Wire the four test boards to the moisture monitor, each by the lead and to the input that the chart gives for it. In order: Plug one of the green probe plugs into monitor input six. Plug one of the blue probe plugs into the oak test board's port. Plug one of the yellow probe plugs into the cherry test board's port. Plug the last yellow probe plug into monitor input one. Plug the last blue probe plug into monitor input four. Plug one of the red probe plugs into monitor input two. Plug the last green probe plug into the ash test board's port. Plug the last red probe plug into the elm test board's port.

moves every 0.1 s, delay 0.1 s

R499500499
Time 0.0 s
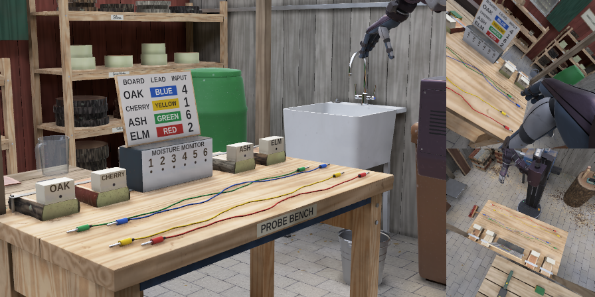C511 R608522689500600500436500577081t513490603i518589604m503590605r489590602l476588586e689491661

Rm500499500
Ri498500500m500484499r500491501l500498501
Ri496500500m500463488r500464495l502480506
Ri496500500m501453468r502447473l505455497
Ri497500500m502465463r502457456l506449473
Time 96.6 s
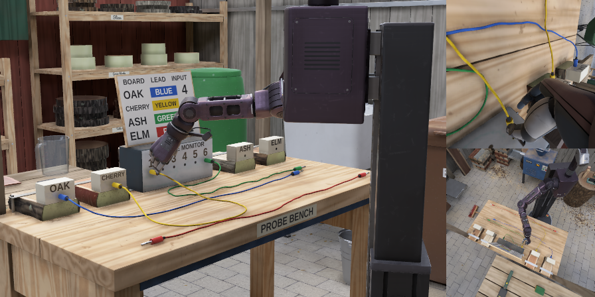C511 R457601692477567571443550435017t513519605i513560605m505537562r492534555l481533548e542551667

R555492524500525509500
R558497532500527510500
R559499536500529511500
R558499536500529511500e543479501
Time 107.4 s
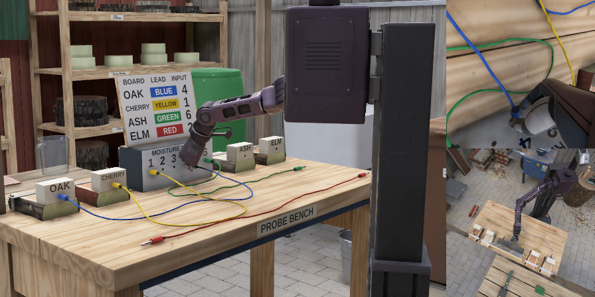C511 R477608721488557581456571444003t514528604i513550606m506538552r492536547l482535543e546547669

R496499503498497498500t500517494i503482493
R497499502499498499500t500519493i503480492
Rt500520492i504478490
Rt500522491i504476489
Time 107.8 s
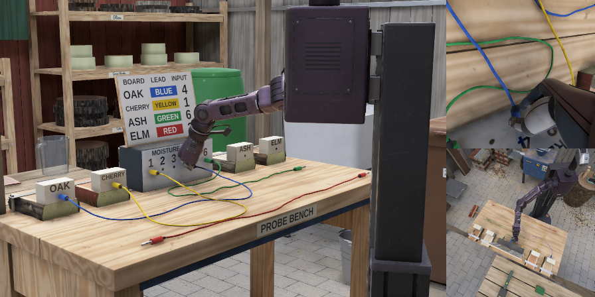C511 R476608722487559579460570441002t515529604i514550606m506538552r492536547l482535543e543547669

hold
Rt500518494i504480492
R500499499t500507498i501492498
R502499499t500499500i500501500
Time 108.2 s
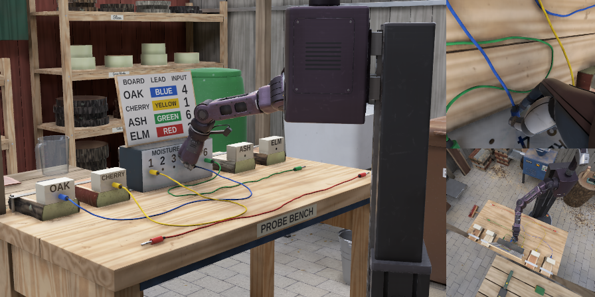C511 R476608722487559579460570441002t515529604i513550606m506538552r492536547l482535543e543547669

R502499499501502501500t500497500i500503500
R502499498502503503500t500495500i499504499
R504500495504505503500t499493500i499505499m500500502r500500501l500499501
R507501492504505503500t498504500i500497500m500499510r500498509l501497507
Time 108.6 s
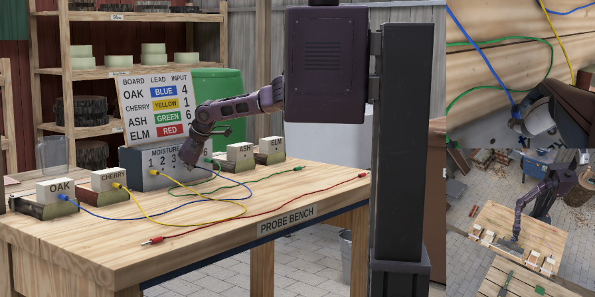C511 R477608722488557581456570444010t514524604i512555606m506538553r492536547l482535543e546546669

R509501490503504503500t498505500i501494500
R509501489502503503500
R506500492t500505500i501492499
Rt500505500i500499500
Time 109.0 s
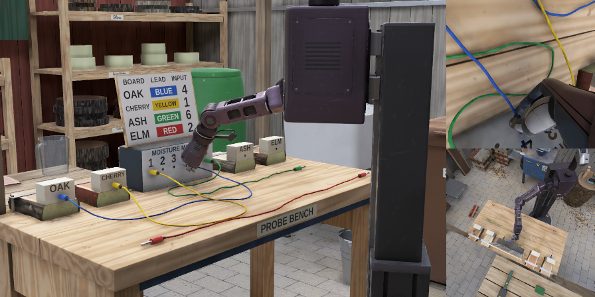C511 R479608719490554584451571448002t513529605i513549606m506537562r492534555l482532549e550546670

Rt500505500
R500499500t500503499i501496499
R499499501500499499500t501510496i502487496m500500499r500500499l500501499
R497499502499498498500t502516493i504480492m500500497r500500497l500500498
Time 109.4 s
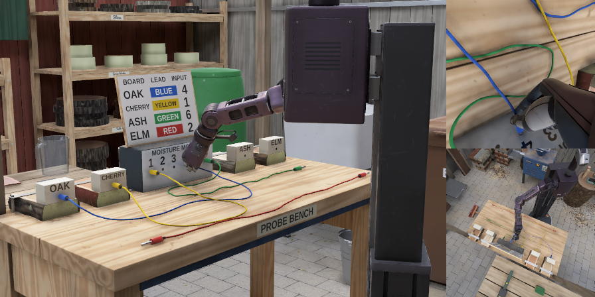C511 R480608719490554584451571449000t513532605i514548606m506537562r492534555l482532550e551546670

R496499503498497497500t502518492i504480491
R494499505497496497500t502519491i504479490m500500497l501500498
R493499506497496497500t501520491m500500497r500500498l501501498
R493499507498496498500r500500498
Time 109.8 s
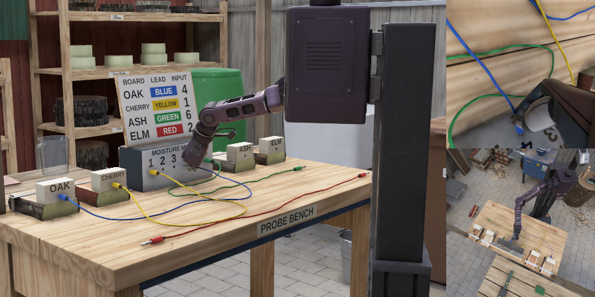C511 R479608719489557581456571444000t514533604i514546606m506537559r492534553l482533547e549546670

R492499507499497499500m500500497r500500498l500500498
R491500507
R491499507m500500498r500500498l500500498
R492499507m500500498r500500498
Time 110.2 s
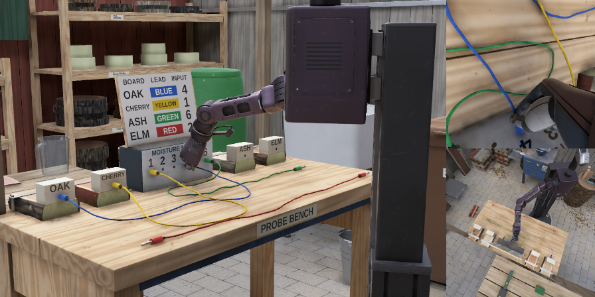C511 R477608721487559580459570442000t515534604i514546606m506537555r492534550l482533545e544546669

R492499507
R491499508
R491500507t499518492m500501499r500501499l500501499
hold
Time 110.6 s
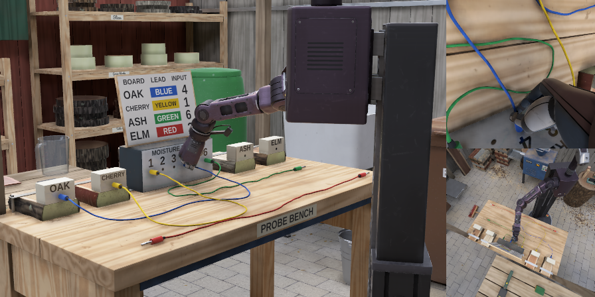C511 R476608722488559580460570441000t517535603i514548606m506537554r492534549l482534544e542547669

hold
R495500503502502502500
R498500500503503503500r500501499l500501500
R501500498504504504500
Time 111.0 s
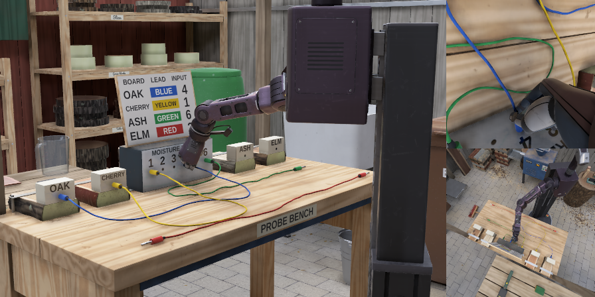C511 R477608722488558580458571443000t517535603i514548606m506538553r492535548l482534543e542547669

R502500495504504504500
R502500495
Rt498514494i503479491r499501499
Rt499517493i504478490
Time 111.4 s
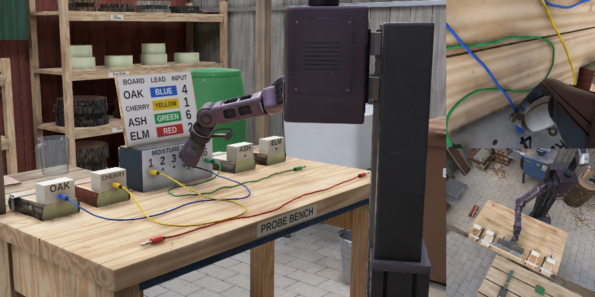C511 R477608722489555583453571447000t516535603i514548606m506538553r492536547l482535543e547547670

Rt499518492i504477489
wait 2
Rt501516493i504479490r500500501
R500498497t500506497i502490495m500500502r500498502l500500501
R501497496t499492500i500505499m500499506r501498507l500499503
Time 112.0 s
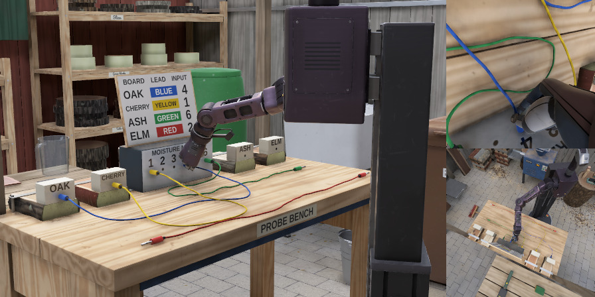C511 R477608721489555583453571447000t514534603i514547606m506538553r491536547l482535543e547547670

R501496495t499486501i499512500r500499504l501497505
R502494493t500485501i499513500r500500503l501498505
R503492490t500491501m499500502r500500502
R505486484i500503500m499500502
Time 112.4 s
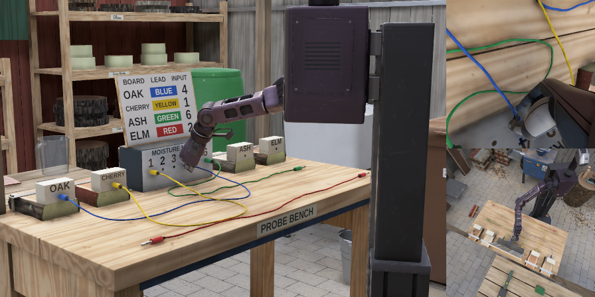C511 R477607720489555583453571447012t513523604i513556605m506537559r492534552l482533548e548546670

R506481476499501501500r500500502l500500501
R505480466494507503500m500500502l500500501
R502483456489513505500r500500501
R498489452484518506500
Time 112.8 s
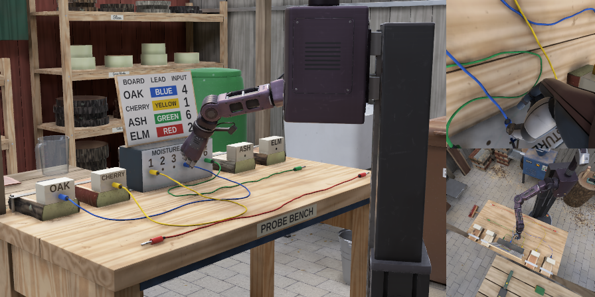C511 R479601710492558581449568447017t513519605i513560605m505537561r492534555l482533550e555541672

R495494452482520507500m500500501
R494498454481522508500
R494499454481522508500
R495498455481522508500
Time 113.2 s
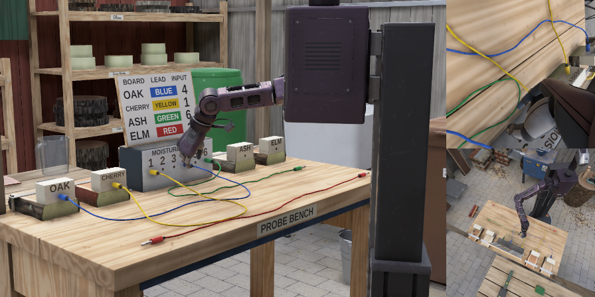C511 R478599692505575566429549450017t513519605i513560605m505537562r492534555l482533550e555543671

R495498454481522508500
R495498455481521508500
R495499454481521508500
R495499455481522508500
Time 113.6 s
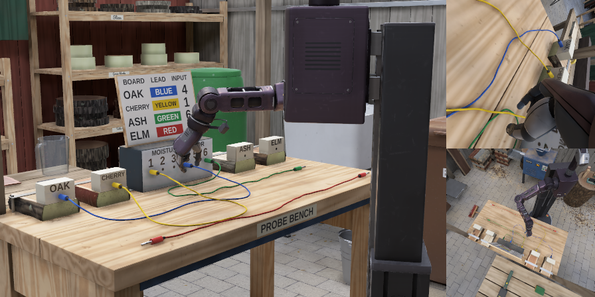C511 R476599676512588546414532461017t513519605i513560605m505537562r492534555l482533550e556547669

R496499456481522508500
R496499455481522508500
R496499455482521508500
R497500455482521508500e506530476
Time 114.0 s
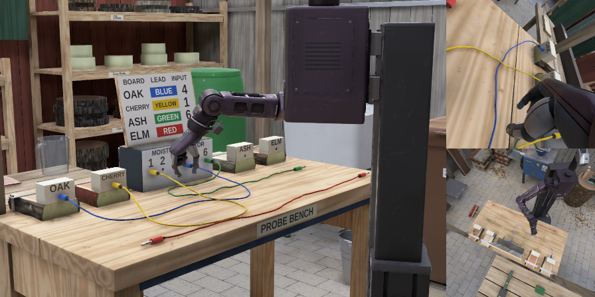C511 R474599658511597520403514482017t513519605i513560605m505537562r492534555l482533550e558555665

R497500455481522508500
R497500455481522508500
R497500455481522508500
R497501455482521508500
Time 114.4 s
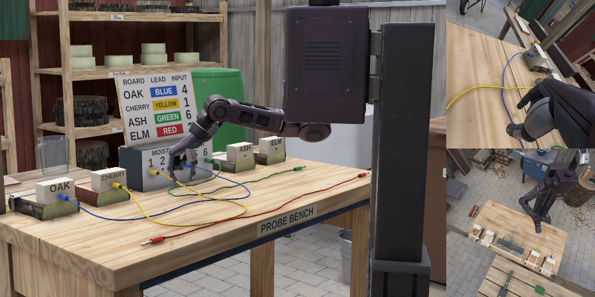C511 R473599640502600493400502509017t513519605i513560605m505537562r492534555l482533550e560567655

R497502454481521508500
R497504454481521508500
R497506453481521508500
R497512452482521508500
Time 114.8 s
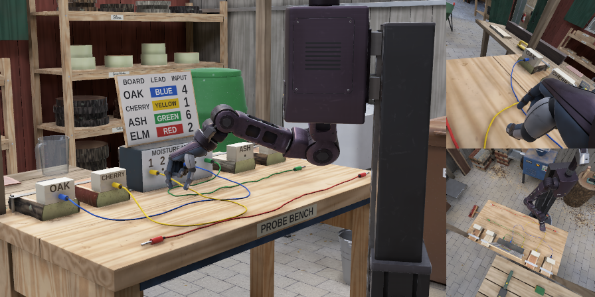C511 R471599623486594470407497536017t513519605i513560605m505537562r492534555l482533550e563579638

R497518452483520507500
R498524454485519506500e516510445
R498527459487516505500e515503465
R498524468490512505500e511500481
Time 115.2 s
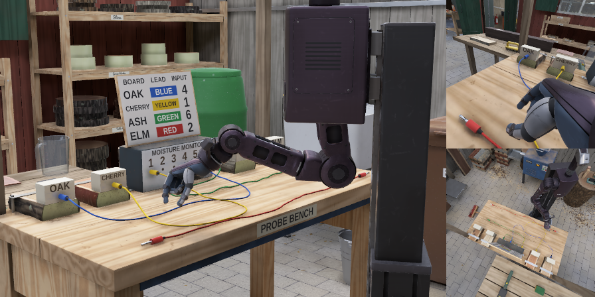C511 R469606602465582456422501563017t513519605i513560605m505537562r492534555l482533550e569586611

R499519477493508504500e507500487
R499511486496504502500e503500493
Re501500498
hold
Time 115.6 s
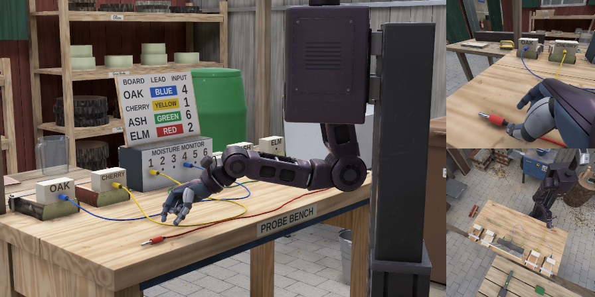C511 R468612595457577453428503570017t513519605i513560605m505537562r492534555l482533550e571586607

hold
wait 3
R498501500
hold
hold
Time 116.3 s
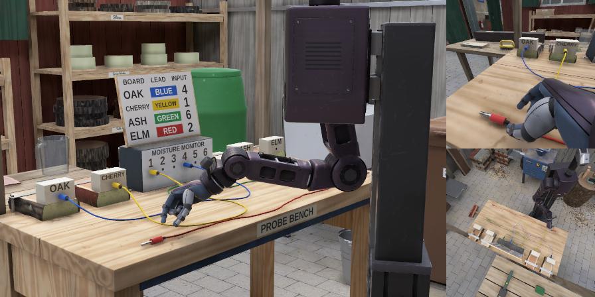C511 R468613594457577452428503570017t513519605i513560605m505537562r492534555l482533550e571586607

hold
hold
R497502495e497501500
R493505491e493502500
R489508487e488503501
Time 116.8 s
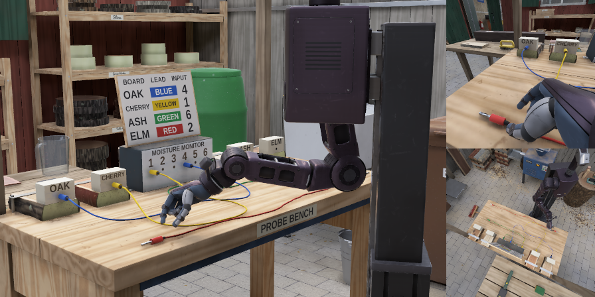C511 R468613594457577452428503570017t513519605i513560605m505537562r492534555l482533550e570587607

R487510486e486503502
R488511487500501500500e487502502
R491511490e490501501
R495510493e493501503
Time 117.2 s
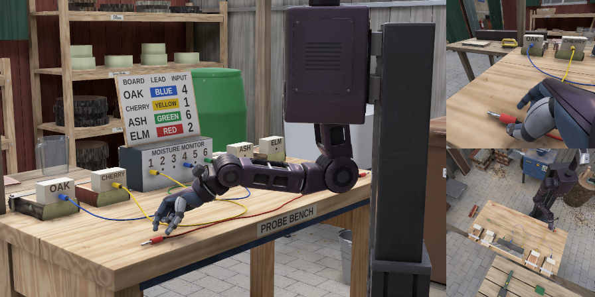C511 R463617590457577452429503570017t513519605i513560605m505537562r492534555l482533550e565588608

R497510496e496500505
R498508498e497500507
R499505499e497499507
hold
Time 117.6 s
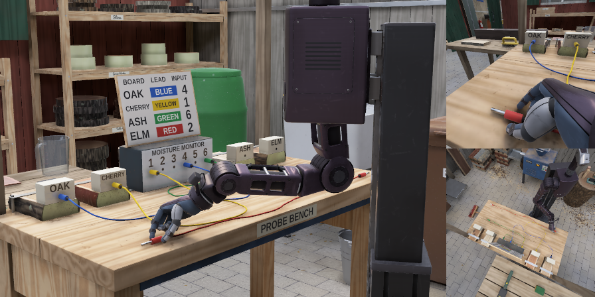C511 R462621588457577453429503570017t513519605i513560605m505537562r492534555l482533550e563588610

R500501499
Ri499499500
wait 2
Rt500506500i500494500
Re498500505
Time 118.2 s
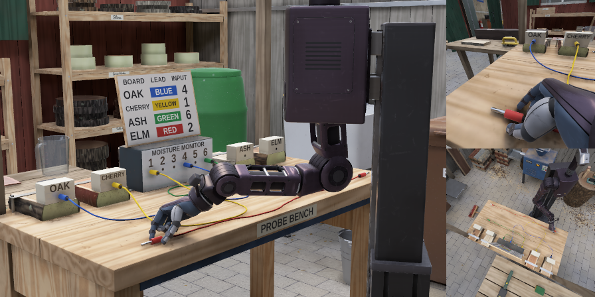C511 R462621588456576453429503570017t513519605i513560606m505537562r492534555l482533550e563588611

Ri500494500
Rt500505500i500493500
Rt500505500i500493500
R500501498t500505500i501492500
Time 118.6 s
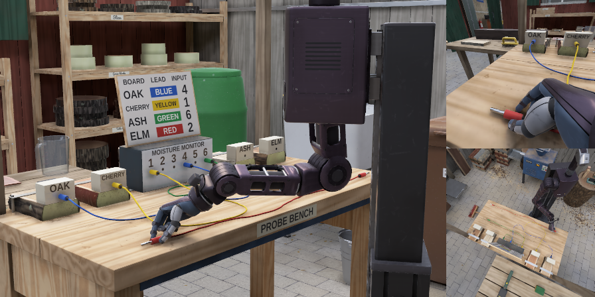C511 R462621588456576453429503570005t513527605i513552606m505537562r492534555l482533550e563588612

Rt500505500i501492499
Rt501509497i502488496m500500499
Rt502519492i503480490m500500497r500500498l500500498
Rt503527487i505473486l501500498
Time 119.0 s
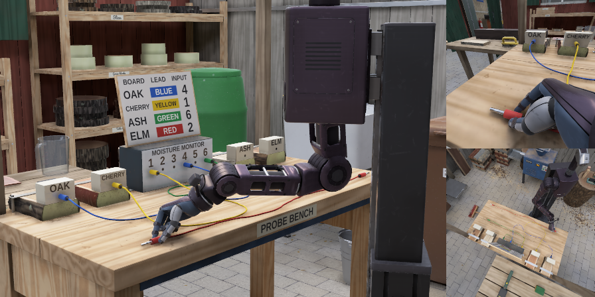C511 R462621588456577453429503570003t513528605i514549606m505537562r492534555l482533550e563588612

Rt503524490i503478489m500500497r500500498
Rt502516494i501486494m500500497r500500498l501501498
Rt502514495i502487495r500500498
Rt502517494i502485494m500500497r500500498l500500498
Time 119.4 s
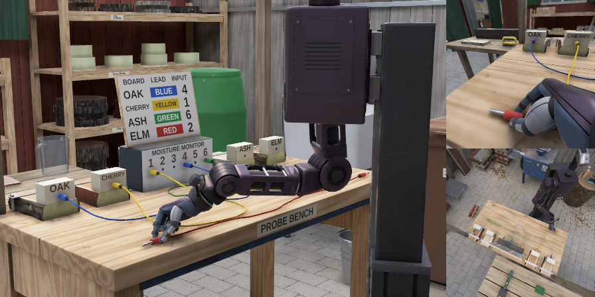C511 R462621588457577452429503570002t512528604i514549606m505537558r492534552l483533547e563588612

Rt502513496i501488496r500500498l500500498
Rm500500498r500500498
Rt503515494i502485494m500500498r500500498l500500498
Rt502513495i501487495m500500498r500501498
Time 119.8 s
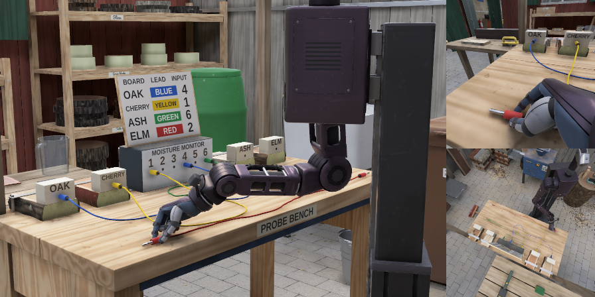C511 R462621588457577452429503570002t513528604i514549606m505537555r492534549l482533545e563588612

Rt502512496i501488495l500501498
Rt503515495i503486495m500501498r500501499
R500498499t503518493i503483493m500501499r499501499
R500493499t502513496i502488496l500501499
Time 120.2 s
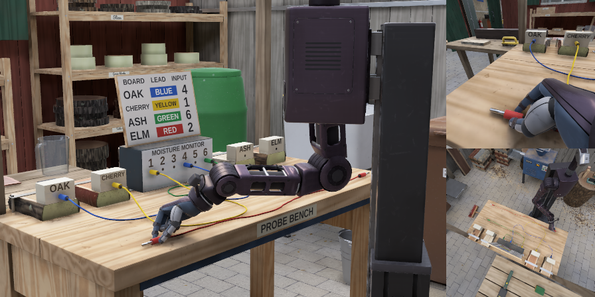C511 R462621588457577453429503570003t513528604i514549606m505538553r492535548l482534543e563588612

R500485504499502500500
R502478514499506500500
R504475529498513500500
R507476547497521500500e511498502
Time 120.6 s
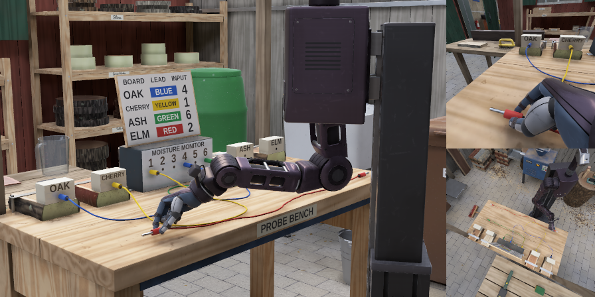C511 R462615591454576454432504574003t513528604i514549606m505538553r491536547l482535542e563587612

R509478558496527500500t502514496i502486495e510497505
R510479563496529500500t502516494i502483493e507498505
R510480564496529500500t503519493i503481492e503499501
R510482564495529500500t503521491i504479490e498501498
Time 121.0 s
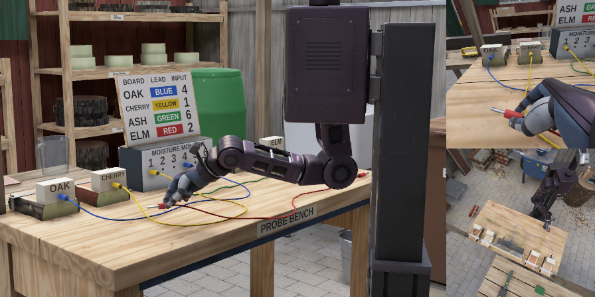C511 R466606614441574468461509592003t513528604i513549606m505538553r491536547l482535542e567586614

R510484564495529500500t503523490i505477489e493501499
R509487565496529500500t503526488i505475487e487502501
R508491566496529499500e483501504
R508494567496529499500e480501507
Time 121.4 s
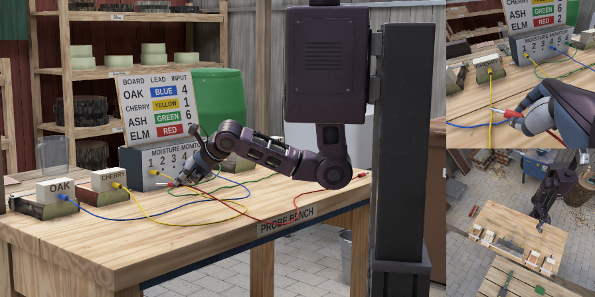C511 R470600639432572487497515599002t513529604i513549606m505538553r491536547l482535542e565587614

R509497567496528500500e478500510
R509500567497527500500e474501509
R509502566496527500500e466502501
R508503565496526499500e457500497
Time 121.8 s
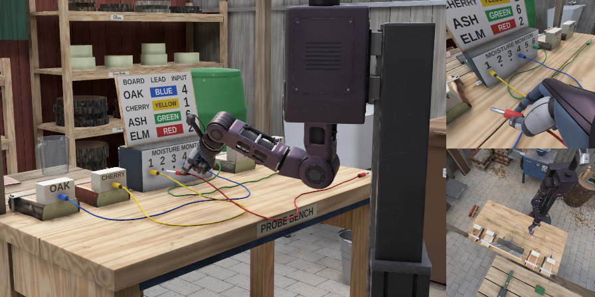C511 R474599666431572508532520593002t513529604i513549606m505538553r491536547l482535542e558587618

R504505562496525499500e454497502
R496508556497522499500e456492512
R488511546498518500500e461489518
R481514535499514500500
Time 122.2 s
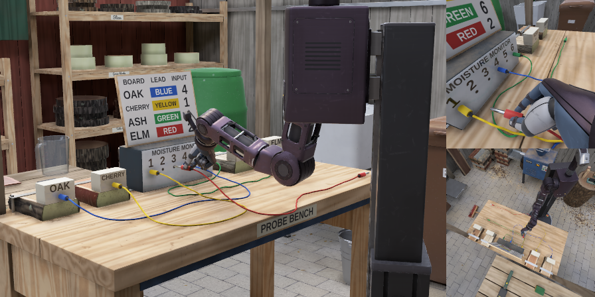C511 R475602689437574524558525577002t513529604i513549606m505538553r491536547l482535542e542586619

R480514524499510500500
R482511516500506499500
R488507510500503500500
hold
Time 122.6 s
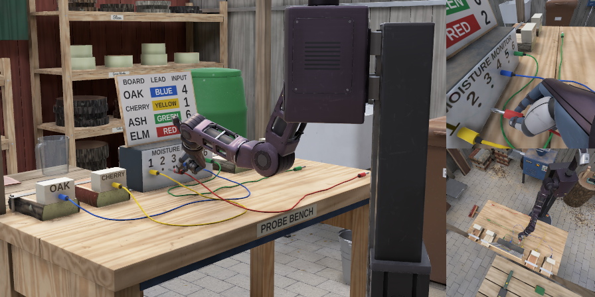C511 R468607699440574530567526569002t513529604i513549606m505538553r491536547l482535542e530582625

R499500500500501500500t502518493i503481492
Rt501511496i502488495r500501499
hold
Rt502512496
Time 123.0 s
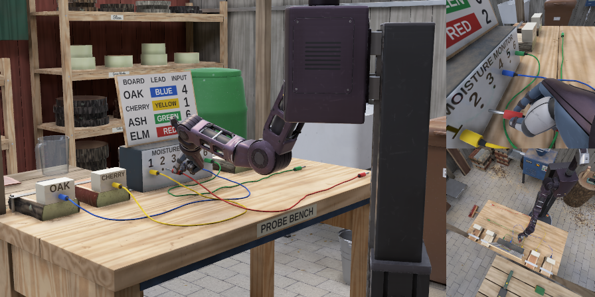C511 R467607700440574531568526569003t513528604i515549606m505538553r491536547l482535542e528581625

Ri501488496
hold
hold
hold
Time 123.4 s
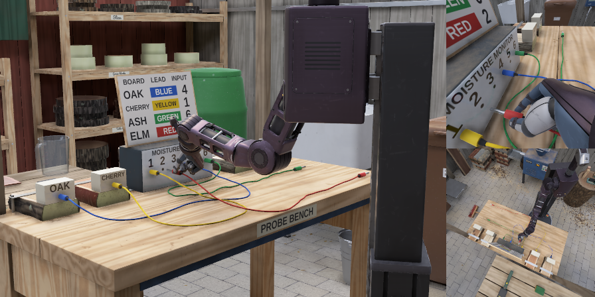C511 R467607700440574531568526569003t513528604i513550606m505538553r491537547l482535542e528581625

R500499499
R498499501
R496499503499501499500
R495500503
R495499503499502499500
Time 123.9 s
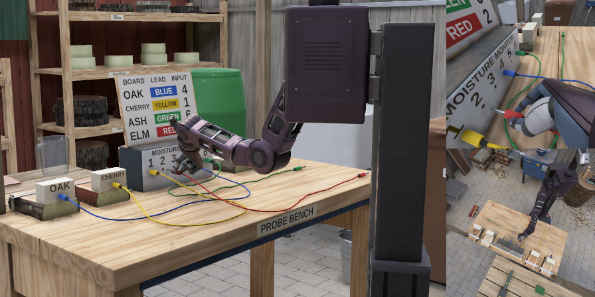C511 R467607701441574531568526568003t513528604i513550606m505538553r491537547l482535542e527580626

R496499503499501499500
R496499503
R496500503
R496499503e491497500
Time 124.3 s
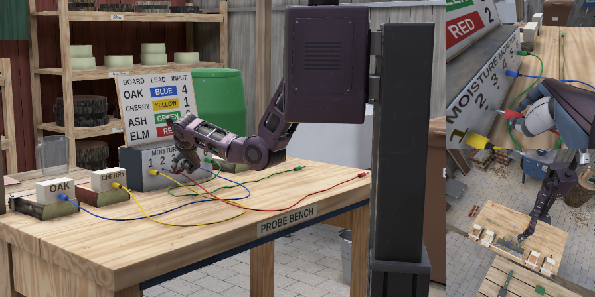C511 R465607702442576531570526567003t513528604i513550606m505538553r491537547l482535542e524578628

R496499503e490497498
R496499503e490496498
R496499503e493496501
R496499503e495496503
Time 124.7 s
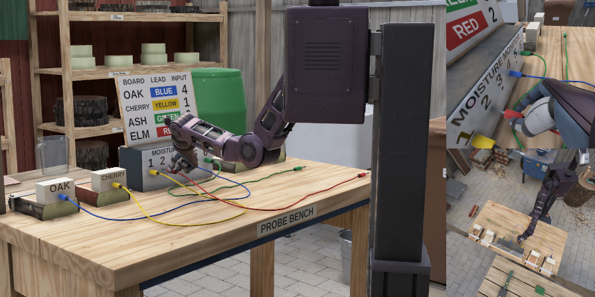C511 R463608704442576531570526567003t513528604i513550606m505538553r491537547l482535542e520577627

R496499503
R496499503
R496499502
R495499502
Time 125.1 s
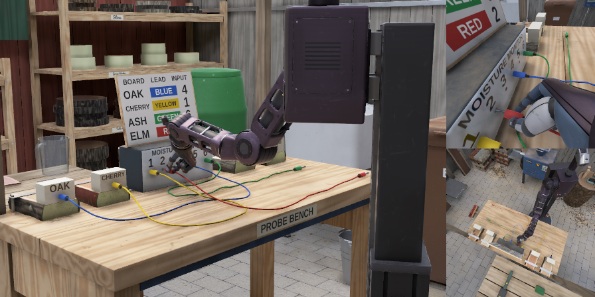C511 R462607705442576531570526567003t513528604i513550606m505538553r491537547l482535542e519576629

R495499502t503515495i503485494
R496499502t503517494i503482493
Rt504519492i504479491
Rt504522491i504477490
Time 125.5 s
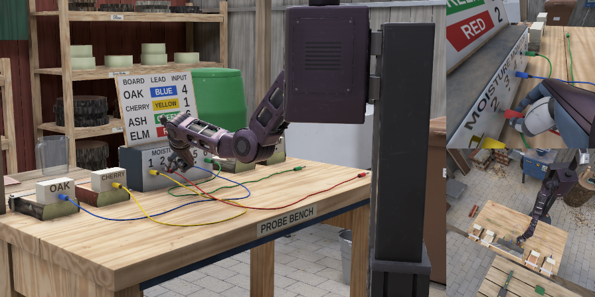C511 R460607706443576531570526567002t513529604i513549606m505538553r491537547l482535542e518575629

Rt504524490i505475488
Rt504525489i505474487
Rt503519492i503480491
R500499499t501506498i501493498
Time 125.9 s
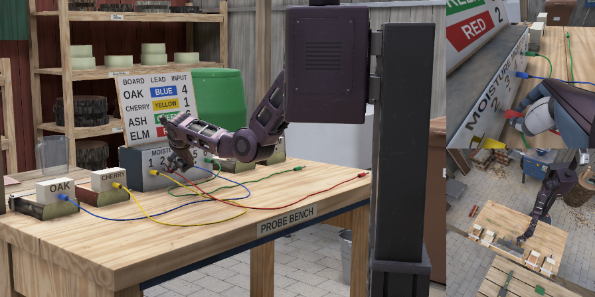C511 R460607706443576531570526567002t513529604i514549606m505538553r491537547l482535542e518575630

R502499498t500499500i499501500
Rt500496500i498503500
R502500497t500495500i499505500
R505500494t500494500i499505499m500498503r500498503l501498502
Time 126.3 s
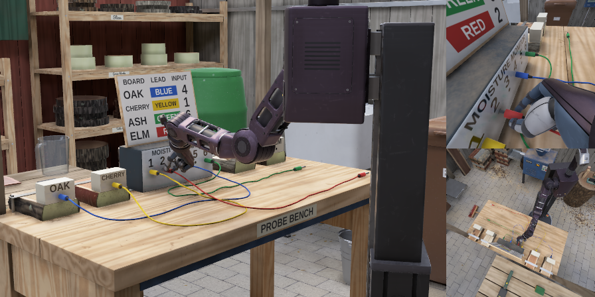C511 R461607706442576531570526567007t513526604i513553606m505538553r491537547l482535542e518575629

R508500492t500504500i500495499m500499510r500497509l501498508
R510501490t499505500m500499509
R509501491t500505500i501495500
R506501493t500504500i501495500
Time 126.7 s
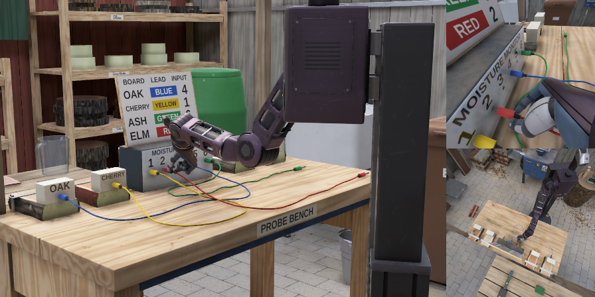C511 R463608703442576531570526567003t512528604i513550605m505536561r491534555l482533549e520577627

Rt500504500i500495500
Ri500495500
R499499500t500504500i500496500
R498499501t500505499i501493498
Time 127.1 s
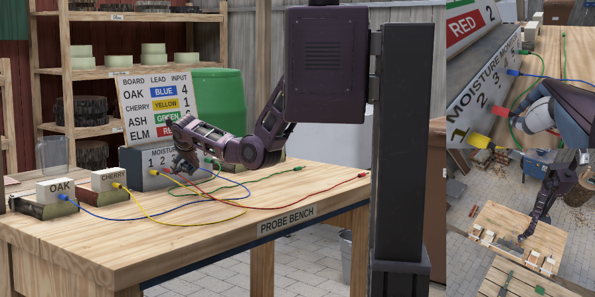C511 R464608702442576531570526567000t512531605i513546606m505536562r491534556l482533550e522578626

R496499503t501512496i502486495m500500498r500500498l500500498
R495499504t503518493i504481492m500500497
R493499505t504520492i504480491r500500497
R492499506t504523491i504478489m500500497l501500498
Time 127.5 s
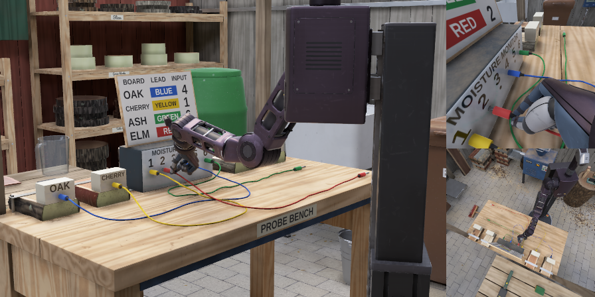C511 R464608703443576530570526567000t511532604i514545606m505537560r491534553l482533548e521577627

R492499506t505524489i505475487r500500498
R492499506t505526488i506473485m500500497r500500498l501500498
R492499506r500500498l500500498
R491499506m500500497r500500498
